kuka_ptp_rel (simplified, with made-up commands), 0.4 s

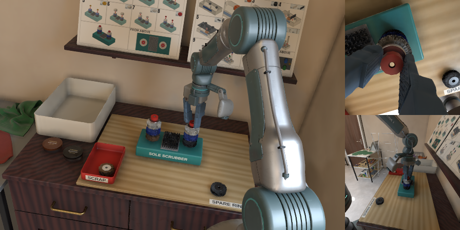R joints -12 40 91 -3 51 -125, 615 118 172, -3 -4 -100, -66 -75 5, 27. Torso joints 330. Camera -409 270 855, 84 -5 -54, 1 -99 11

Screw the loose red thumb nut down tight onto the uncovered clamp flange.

PTP_REL {A1 -0.08, A2 0.05, A3 -0.06, A4 3.13, A5 0.52, A6 46.28}
GRIP(0.0)
